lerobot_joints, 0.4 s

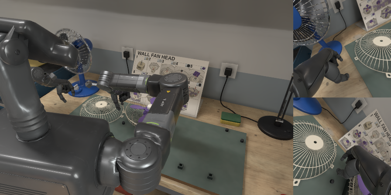R joints 93 12 -99 88 54 -81 82, 537 4 94, 0 -12 -99, 100 -4 0, 18, tips 15 23 125, 15 69 126, 6 43 74, -10 40 66, -22 39 59. L joints 97 57 -112 80 109 -33 4, 579 313 78, -3 -26 -97, -97 25 -4, 32, tips 15 -14 124, 15 -79 126, 6 -44 75, -10 -41 66, -22 -39 59. Torso joints 347. Base. Camera -286 -301 714, 82 17 -55, 20 -98 -1
{"right_j1.pos": 92.6, "right_j2.pos": 12.0, "right_j3.pos": -99.4, "right_j4.pos": 88.0, "right_j5.pos": 54.1, "right_j6.pos": -80.7, "right_j7.pos": 81.7, "right_grip.pos": 19, "right_thumb_x.pos": 14.9, "right_thumb_y.pos": 23.4, "right_thumb_z.pos": 124.5, "right_index_x.pos": 15.2, "right_index_y.pos": 69.2, "right_index_z.pos": 125.6, "right_middle_x.pos": 6.1, "right_middle_y.pos": 43.4, "right_middle_z.pos": 74.5, "right_ring_x.pos": -9.6, "right_ring_y.pos": 40.5, "right_ring_z.pos": 66.2, "right_little_x.pos": -21.6, "right_little_y.pos": 39.2, "right_little_z.pos": 59.0, "left_j1.pos": 96.9, "left_j2.pos": 57.1, "left_j3.pos": -112.3, "left_j4.pos": 80.2, "left_j5.pos": 109.1, "left_j6.pos": -33.5, "left_j7.pos": 3.8, "left_grip.pos": 33, "left_thumb_x.pos": 15.5, "left_thumb_y.pos": -14.1, "left_thumb_z.pos": 124.3, "left_index_x.pos": 14.9, "left_index_y.pos": -78.9, "left_index_z.pos": 125.5, "left_middle_x.pos": 6.2, "left_middle_y.pos": -43.6, "left_middle_z.pos": 74.6, "left_ring_x.pos": -9.6, "left_ring_y.pos": -40.7, "left_ring_z.pos": 66.1, "left_little_x.pos": -21.5, "left_little_y.pos": -39.4, "left_little_z.pos": 59.5, "t1.pos": 346.9, "forward.pos": 0.0, "left.pos": 0.0, "turn_left.pos": 0.0}

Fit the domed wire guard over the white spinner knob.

{"right_j1.pos": 90.6, "right_j2.pos": 7.6, "right_j3.pos": -100.1, "right_j4.pos": 83.2, "right_j5.pos": 53.5, "right_j6.pos": -87.6, "right_j7.pos": 90.4, "right_grip.pos": 17, "right_thumb_x.pos": 15.0, "right_thumb_y.pos": 25.3, "right_thumb_z.pos": 124.4, "right_index_x.pos": 15.1, "right_index_y.pos": 68.8, "right_index_z.pos": 125.6, "right_middle_x.pos": 6.1, "right_middle_y.pos": 44.3, "right_middle_z.pos": 74.4, "right_ring_x.pos": -9.7, "right_ring_y.pos": 40.5, "right_ring_z.pos": 65.5, "right_little_x.pos": -21.3, "right_little_y.pos": 39.3, "right_little_z.pos": 58.7, "left_j1.pos": 97.1, "left_j2.pos": 57.0, "left_j3.pos": -113.3, "left_j4.pos": 80.5, "left_j5.pos": 107.0, "left_j6.pos": -32.7, "left_j7.pos": 6.1, "left_grip.pos": 34, "left_thumb_x.pos": 15.6, "left_thumb_y.pos": -14.2, "left_thumb_z.pos": 124.3, "left_index_x.pos": 14.8, "left_index_y.pos": -79.4, "left_index_z.pos": 125.6, "left_middle_x.pos": 6.2, "left_middle_y.pos": -43.7, "left_middle_z.pos": 74.8, "left_ring_x.pos": -9.7, "left_ring_y.pos": -40.0, "left_ring_z.pos": 65.5, "left_little_x.pos": -21.4, "left_little_y.pos": -39.4, "left_little_z.pos": 59.5, "t1.pos": 347.0, "forward.pos": 0.0, "left.pos": 0.1, "turn_left.pos": 0.0}
